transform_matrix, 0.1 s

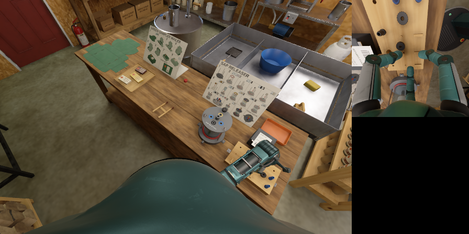R 320 -405 130, 0 1 -100, -27 96 1, 41, tips 0 -29 152, 25 15 152, -25 14 152. Base. Head 1 57. Camera 100 2 900, 54 1 -84, 3 -100 0
matrix: -0.962 -0.275 -0.002 0.320 -0.275 0.961 0.009 -0.405 0.000 0.009 -1.000 0.130; gripper: 0.041; thumb: 0.000 -0.029 0.152; index: 0.025 0.015 0.152; middle: -0.025 0.014 0.152
base: 0.000 0.000 0.000
head: 0.026 1.001

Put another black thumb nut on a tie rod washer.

matrix: -0.973 -0.233 -0.002 0.298 -0.233 0.973 0.000 -0.452 0.002 0.001 -1.000 0.117; gripper: 0.042; index: 0.026 0.015 0.152; middle: -0.025 0.014 0.153
